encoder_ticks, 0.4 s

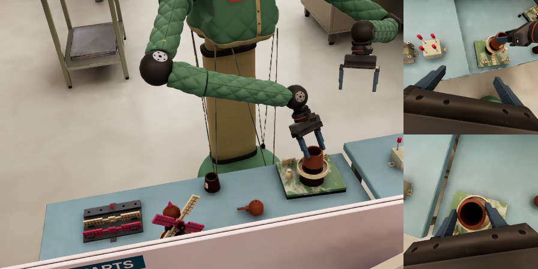R joints 82 28 -108 106 -139 61 79, 785 28 161, 53 16 -83, 29 -96 0, 63. L joints 20 53 -23 133 -129 80 20, 646 263 290, 49 -29 -82, -50 -87 0, 110. Torso joints 840. Base. Camera 1934 -627 1269, -77 16 -61, 27 96 -8
2978,2368,822,3252,467,2737,2950,63,2273,2646,1783,3560,580,2964,2272,110,840,0,0,2048

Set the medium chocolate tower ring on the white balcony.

2977,2370,822,3253,466,2736,2950,61,2273,2646,1783,3560,580,2964,2273,110,840,0,0,2048
